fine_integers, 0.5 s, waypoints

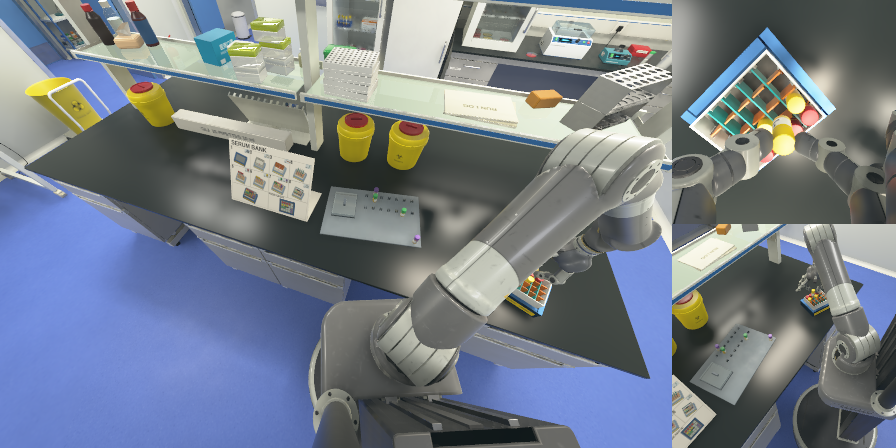R 293 -565 150, 6 -1 -100, 100 2 6, 16, tips 0 -21 176, 30 101 174, 0 18 178, -30 95 176. Base. Camera 11 154 891, 55 -2 -83, -4 -100 0
29263,-56490,14984,21620,22130,604,1608,0,-2113,17572,3034,10146,17427,0,1825,17770,-3034,9456,17614,0,0,0

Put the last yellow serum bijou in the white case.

29207,-56451,12532,21626,22141,416,114,0,-1177,17269,3034,10745,16995,0,473,17257,-3034,9452,17613,1,-3,-4
